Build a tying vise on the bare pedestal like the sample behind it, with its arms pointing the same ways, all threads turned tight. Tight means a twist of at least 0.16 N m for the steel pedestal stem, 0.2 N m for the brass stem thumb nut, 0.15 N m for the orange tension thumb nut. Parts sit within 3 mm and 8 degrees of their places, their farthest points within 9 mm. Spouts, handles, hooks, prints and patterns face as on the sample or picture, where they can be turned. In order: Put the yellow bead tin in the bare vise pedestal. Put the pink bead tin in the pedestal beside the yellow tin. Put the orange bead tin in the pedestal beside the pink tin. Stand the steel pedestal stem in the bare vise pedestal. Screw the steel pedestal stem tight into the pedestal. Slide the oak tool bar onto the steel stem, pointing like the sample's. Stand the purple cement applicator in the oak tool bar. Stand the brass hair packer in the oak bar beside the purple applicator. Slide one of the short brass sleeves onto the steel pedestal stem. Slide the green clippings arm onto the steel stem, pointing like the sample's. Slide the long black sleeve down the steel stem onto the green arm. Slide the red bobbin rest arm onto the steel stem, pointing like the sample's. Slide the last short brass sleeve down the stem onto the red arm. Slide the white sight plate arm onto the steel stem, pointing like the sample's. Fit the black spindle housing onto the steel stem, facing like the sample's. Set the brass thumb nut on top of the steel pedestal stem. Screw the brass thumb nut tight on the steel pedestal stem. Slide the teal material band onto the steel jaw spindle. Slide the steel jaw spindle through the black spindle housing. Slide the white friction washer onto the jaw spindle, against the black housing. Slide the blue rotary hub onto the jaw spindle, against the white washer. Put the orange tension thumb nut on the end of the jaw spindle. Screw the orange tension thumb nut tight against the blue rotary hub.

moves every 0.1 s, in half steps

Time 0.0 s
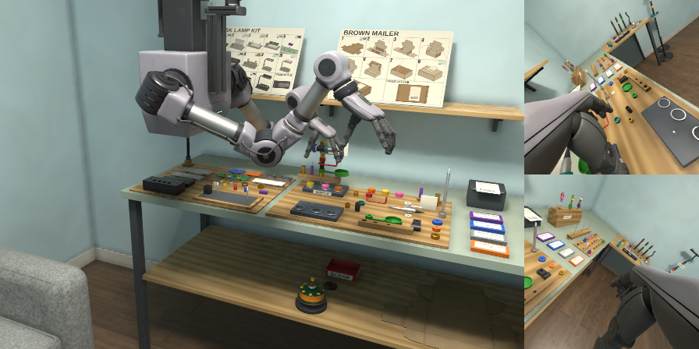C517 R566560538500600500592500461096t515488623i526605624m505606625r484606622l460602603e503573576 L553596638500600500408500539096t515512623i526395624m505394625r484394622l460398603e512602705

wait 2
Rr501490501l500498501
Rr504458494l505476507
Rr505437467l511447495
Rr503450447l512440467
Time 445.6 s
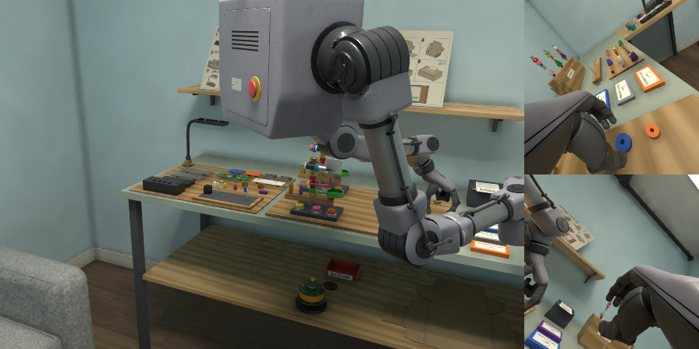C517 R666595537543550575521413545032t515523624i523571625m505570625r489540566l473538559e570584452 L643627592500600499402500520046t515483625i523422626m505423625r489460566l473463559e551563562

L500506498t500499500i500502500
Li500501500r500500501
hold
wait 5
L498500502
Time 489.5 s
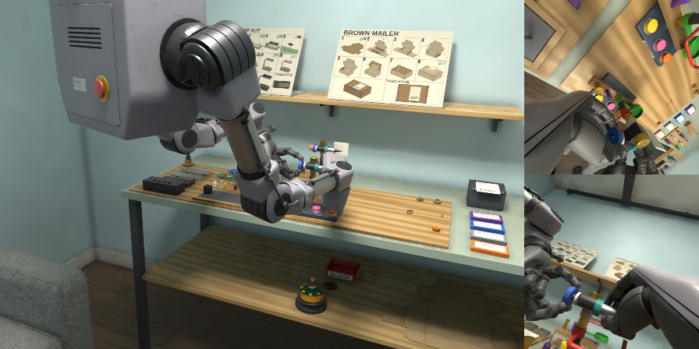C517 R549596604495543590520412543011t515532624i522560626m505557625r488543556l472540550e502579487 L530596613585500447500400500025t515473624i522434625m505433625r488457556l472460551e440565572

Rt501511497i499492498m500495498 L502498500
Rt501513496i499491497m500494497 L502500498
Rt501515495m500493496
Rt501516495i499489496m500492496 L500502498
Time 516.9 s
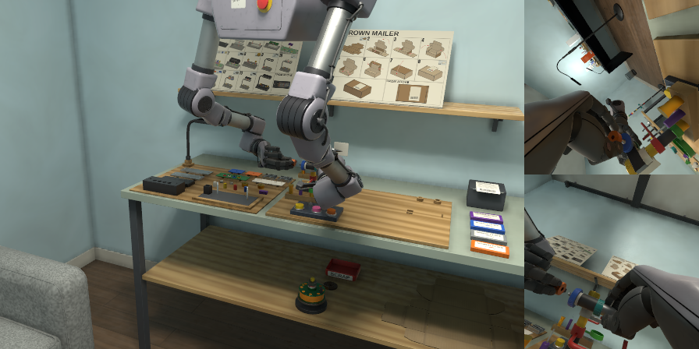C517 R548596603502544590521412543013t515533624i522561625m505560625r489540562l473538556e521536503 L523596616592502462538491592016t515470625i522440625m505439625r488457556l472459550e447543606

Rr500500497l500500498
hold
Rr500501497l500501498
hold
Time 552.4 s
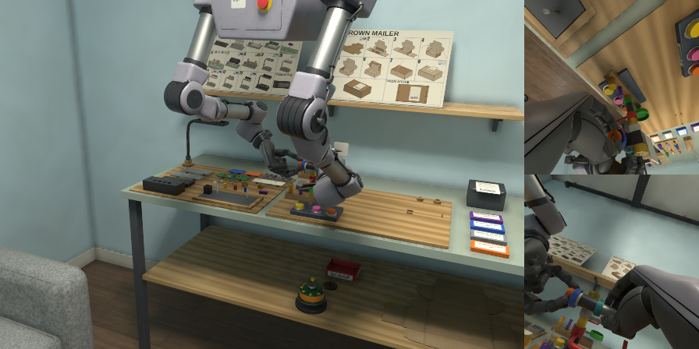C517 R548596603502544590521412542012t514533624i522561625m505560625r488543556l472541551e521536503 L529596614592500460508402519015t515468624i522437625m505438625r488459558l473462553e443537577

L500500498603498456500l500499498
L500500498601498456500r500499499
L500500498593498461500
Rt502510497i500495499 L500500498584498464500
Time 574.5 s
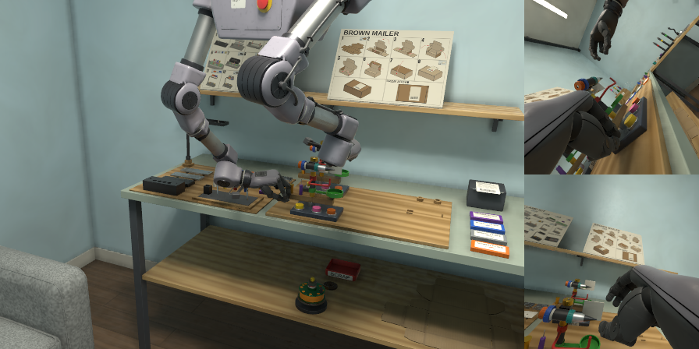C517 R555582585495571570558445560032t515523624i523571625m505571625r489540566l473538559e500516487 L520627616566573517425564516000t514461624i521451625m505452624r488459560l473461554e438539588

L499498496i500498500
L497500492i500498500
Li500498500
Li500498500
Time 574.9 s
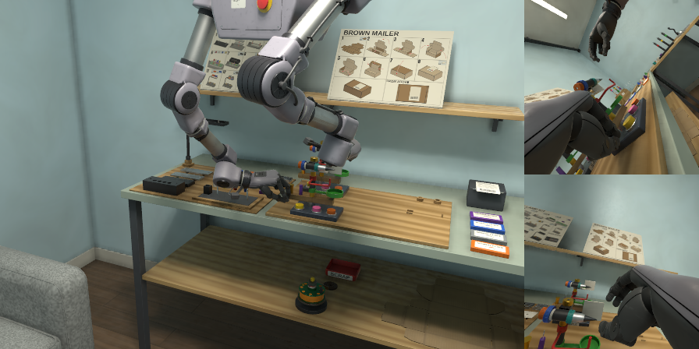C517 R555582585495571570558445560032t515523624i523571625m505571625r489540566l473538559e500516487 L520627615566573517425564516000t514461624i521451625m505451624r488459560l473461554e438538587

Li500498500
Li500498500
Li500498500
Li500498500
Li500498500
Li500498500
Li500498500
Li500498500
L498500498i500496501
L495500491t500502500i501491502m500495501r500500502l500500501
L492498483t500510501i501484502m500486502r500501504l500501504
L490492484494498499500t500516500i502480501m500481501r500501505l500501504
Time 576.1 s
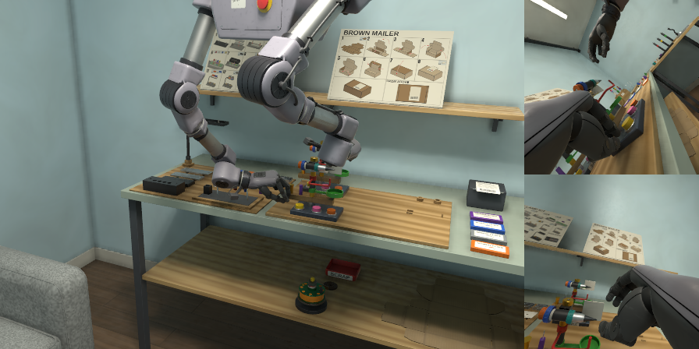C517 R555582585495571570558445560032t515523624i523571625m505571625r489540566l473538559e500516487 L519627613566573517425564516004t514464624i521445627m505446625r489459562l473462556e438538586

L489482490488496498500i502483500m500485500l500501504
L486470502480494497500t501508500i501491499r500500502
L482460512474492496500t501503500m500497500
L481452521470490496500i500500499
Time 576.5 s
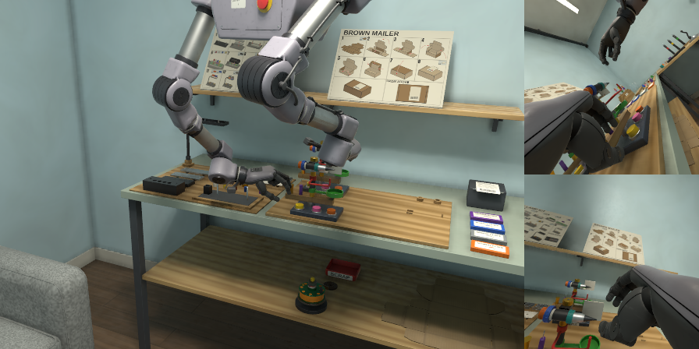C517 R555582585494571570558445560032t515523624i523571625m505571625r489540566l473538559e500516487 L516621613567574510426567504033t515477624i523429626m505431625r489460566l473463560e432535584

L478446525468490495500t500499500
L478442527466490495500
L478444527466490497500i500501500
L480450525468490495500
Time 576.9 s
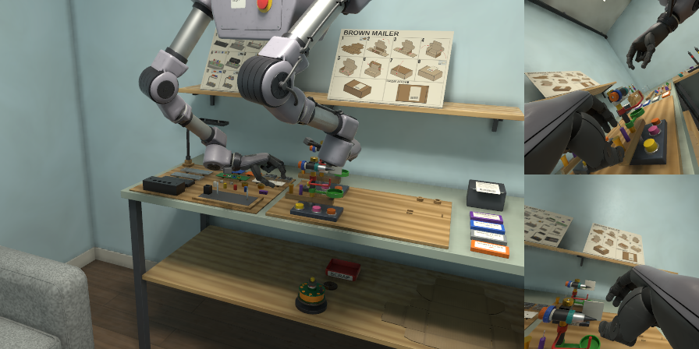C517 R555582585494571570558445560032t515523624i523571625m505571625r489540566l473538559e500516487 L512610618569573497428567483032t515477624i523430626m505431625r489460566l473463560e422529586

L485460520472492496500
L492478511484494498500
hold
hold
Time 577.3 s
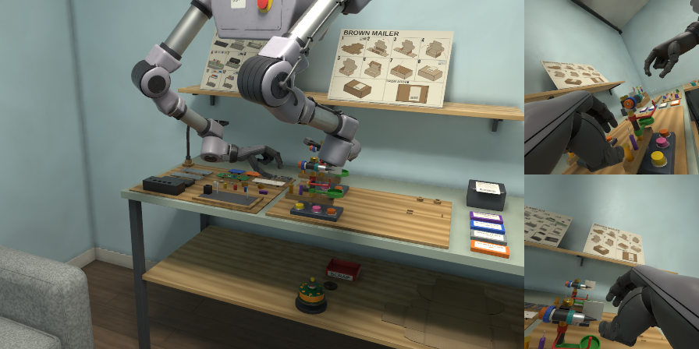C517 R555582585494571570558445560032t515523624i523571625m505571625r489540566l473538559e500516487 L510604620570571491430565471031t515477624i522430626m505431625r489460566l473463560e417526588

hold
hold
hold
hold
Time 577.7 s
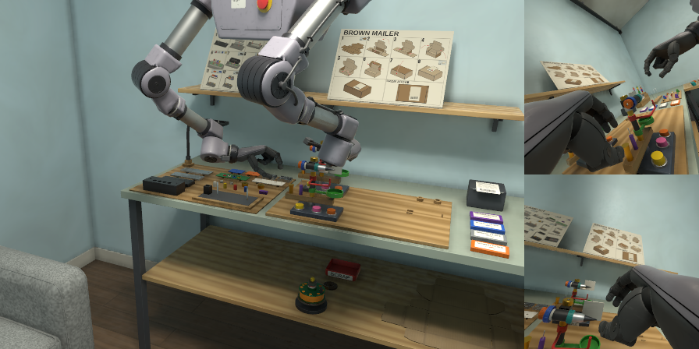C517 R555582585495571570558445560032t515523624i523571625m505571625r489540566l473538559e500516487 L510604620570571491430565471031t515477624i522430626m505431625r489460566l473463560e417526588

hold
hold
hold
hold
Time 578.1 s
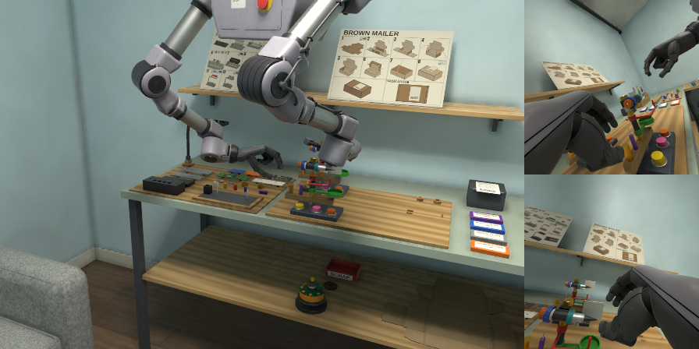C517 R555582585495571570558445560032t515523624i523571625m505571625r489540566l473538559e500516487 L510604620570571491430565471031t515477624i522430626m505431625r489460566l473463560e417526588

done
